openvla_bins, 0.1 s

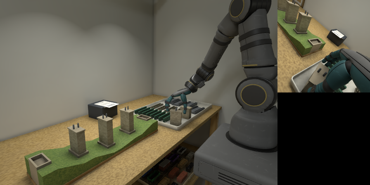R 175 83 794, -13 99 -2, -94 -12 33, 66, tips 13 -1 105, 18 78 105, 3 78 105. Base. Camera 1181, -1 -97 -23

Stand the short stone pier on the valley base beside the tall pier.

128 130 128 128 128 128 211 128 128 128 128 128 128 128 128 128 128 128 128
